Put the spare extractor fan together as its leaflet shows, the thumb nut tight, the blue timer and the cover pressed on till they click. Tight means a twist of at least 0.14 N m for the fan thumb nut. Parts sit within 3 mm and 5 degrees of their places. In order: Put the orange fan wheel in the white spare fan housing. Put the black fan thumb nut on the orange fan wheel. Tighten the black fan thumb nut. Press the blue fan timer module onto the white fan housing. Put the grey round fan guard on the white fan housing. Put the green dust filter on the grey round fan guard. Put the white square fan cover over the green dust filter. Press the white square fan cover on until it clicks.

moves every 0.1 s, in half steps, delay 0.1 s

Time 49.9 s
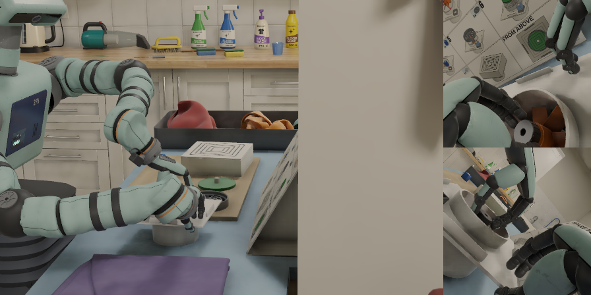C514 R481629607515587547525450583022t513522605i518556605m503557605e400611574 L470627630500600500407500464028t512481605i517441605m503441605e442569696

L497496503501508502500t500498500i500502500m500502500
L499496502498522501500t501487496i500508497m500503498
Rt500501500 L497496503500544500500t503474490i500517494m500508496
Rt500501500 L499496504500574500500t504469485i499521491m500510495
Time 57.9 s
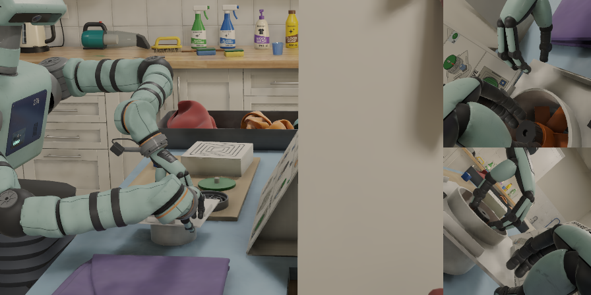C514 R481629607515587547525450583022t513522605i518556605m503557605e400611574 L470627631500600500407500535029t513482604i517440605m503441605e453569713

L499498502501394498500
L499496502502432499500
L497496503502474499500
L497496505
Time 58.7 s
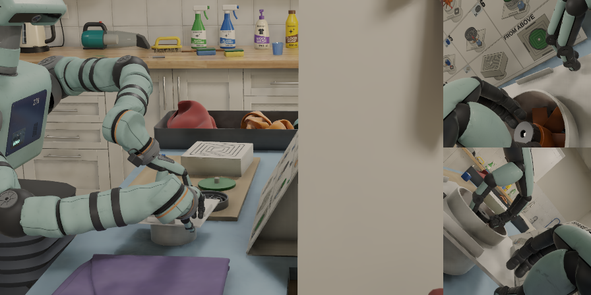C514 R481629607515587547525450583022t513522605i518556605m503557605e400611574 L470627631500600501407501464028t513481605i517441605m503441605e442566695

L495498505500504500500t500499500i500502500m500502500
L497498505501506502500t501490498i500504499m500502499
L497496503501520502500t502477493i500512496m500506497
L496496501498542501500t502473490i499516494m501508497
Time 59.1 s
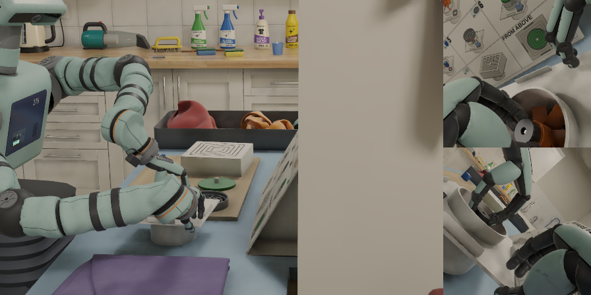C514 R481630607515587547525450583022t513522605i518556605m503557605e400611574 L469627631500600501406500467022t513479604i518444605m503445605e442566696

L499494502498572501500i499517494
L499494504500596500500t502476491i499518493m501508497
L499494504500608500500t502473489i500520492m500509496
L501494504498610501500t502472488i500521492
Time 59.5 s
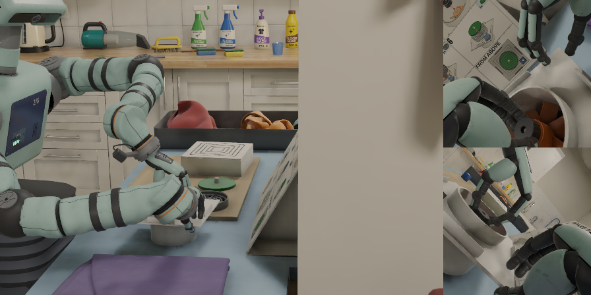C514 R481630607515587547525450583022t513522605i518556605m503557605e400611574 L469627631500600501401500517018t514476604i517445605m504446605e451568709

Rt500500499 L499494502498610501500t502471487m500509496
L498494501498612501500t502474489i498519493m501508497
L496496501498612501500t502477491i498516494m501507497
L495496504498610501500t502480493i498514495m501506498
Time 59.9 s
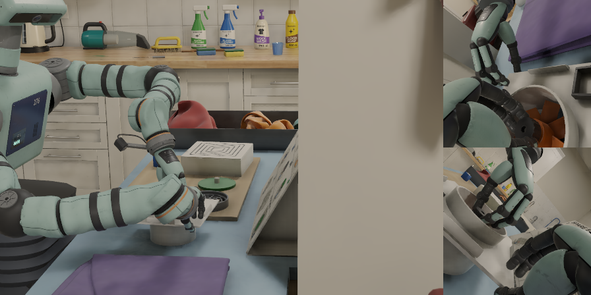C514 R481629607515587547525450583022t513522604i518556605m503557605e400611574 L469627631500600501447499585017t513476604i519445605m503447604e458578725

L495496504499610502500t501482494i500513496m500505498
L495496504501612502500t501484495i499512496m500504498
L497498503499608502500t500485496i499511497m500504499
L501498504499602502500t500486496
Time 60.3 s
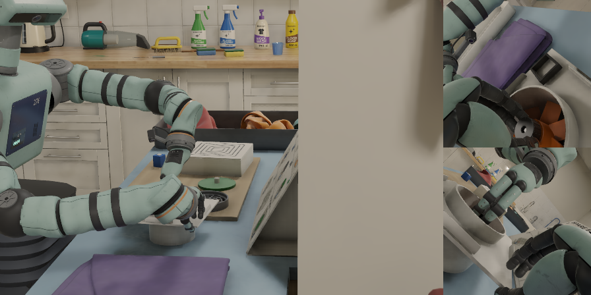C514 R481630607515587547525450583022t513522604i518556605m503557605e400611574 L469627631501600501528499596018t513476604i518445605m503447604e457587722

L499498504498572501500t500484495i499513496
L497498503500530500500
Rt500500501
Lt499487497i500510497m500503499
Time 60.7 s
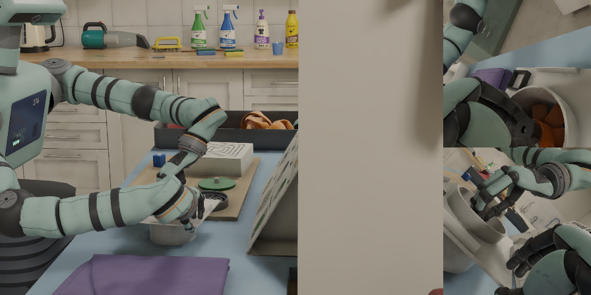C514 R481630607515587547525450583022t513522604i518556605m503557605e400611574 L469628631500600499572500569018t514476604i517445605m503447605e451587708

Lt499490497i500509497m500502499
R492496502t500501500 Lt500495499i500504499m500501500
R486496502 L495498504500498500500t500500499i499500500m501500500
R480494502 L495498504500482500500t500501500i500499500m500499500
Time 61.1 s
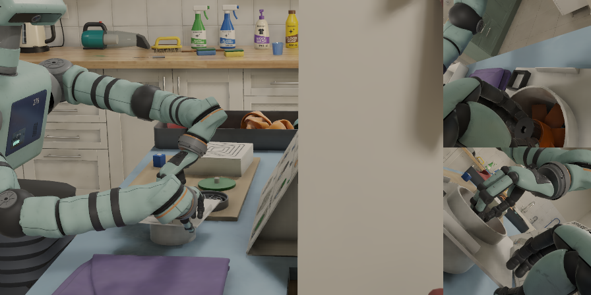C514 R481629607515587547525450583023t513521605i518556605m503557605e400611574 L469628631500600500572500569019t514477604i517444605m503447605e450587708

R475494501501500502500 L493496504500460500500t500501500i500498500m500498500
R470494504 L495496504500434500500t500501500i500497500m500497500
R467494509 L496496501500406500500t501502500i500497500m500496500
R466496512 L498494501498392501500m500497500
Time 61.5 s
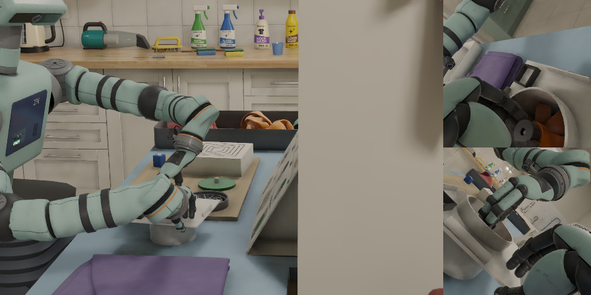C514 R476629607514587547525451583022t513522605i518556605m503557605e395612571 L469628631501600501548499587024t513480604i517442605m503444605e455588718

R464496512 L501492502498390501500
R464496512 L502494501498390501500m500498500
R468498511 L502494501498390499500t499500500
R474498511 L501494502499390498500
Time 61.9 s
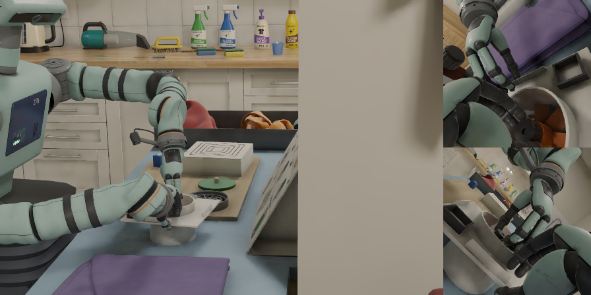C514 R469629609514587547526451583022t513522605i518556605m503557605e387613568 L469627631500600501468499595028t514481604i517440605m503441605e458579727

R478496510 L499494502500388500500e475450434
R479496508 L498496501499388498500
R483496507 L496496501501388498500
R489498505 L496496501501388498500
